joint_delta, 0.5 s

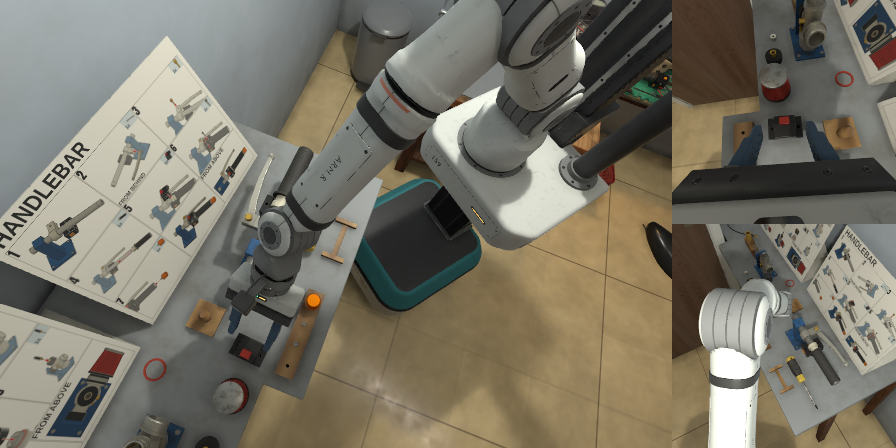R joints -1 41 105 -92 -20 -114, 704 92 86, 51 35 -78, 57 -82 0, 56. Torso joints 497. Camera 685 174 745, -30 -26 -92, -85 52 13

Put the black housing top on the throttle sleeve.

R493535479540506464500
